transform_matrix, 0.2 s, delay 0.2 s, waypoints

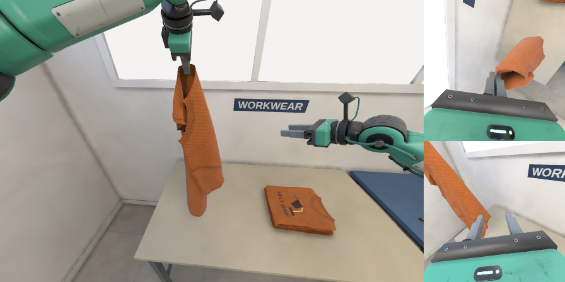R 572 -284 642, 72 60 -35, 64 -77 -1, 50. L 650 62 828, 58 -1 -82, -82 1 -58, 2. Base. Head -2 33. Camera 147 -1 885, 83 -3 -55, -3 -100 0
right matrix: 0.277 0.636 0.720 0.572 0.217 -0.771 0.598 -0.284 0.936 -0.010 -0.352 0.642; gripper: 0.050
left matrix: -0.010 -0.816 0.578 0.650 -1.000 0.008 -0.006 0.062 0.000 -0.578 -0.816 0.828; gripper: 0.002
base: 0.000 0.000 0.000
head: -0.031 0.581

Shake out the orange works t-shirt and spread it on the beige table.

right matrix: 0.282 0.635 0.719 0.570 0.216 -0.772 0.597 -0.287 0.935 -0.013 -0.355 0.642
left matrix: -0.012 -0.818 0.575 0.650 -1.000 0.010 -0.006 0.062 0.000 -0.575 -0.818 0.938; gripper: 0.000
head: -0.031 0.587
